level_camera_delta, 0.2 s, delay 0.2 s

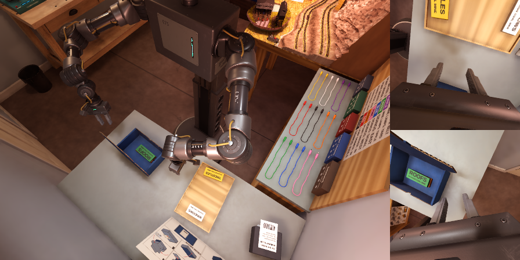R -502 907 554, 10 95 -29, -99 11 3, 36. L -96 972 320, 0 100 0, -46 0 -89, 56. Base. Camera 1088, -2 88 48, 100 3 0

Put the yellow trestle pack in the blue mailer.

R499500501 L614513497500492500500 B500500500
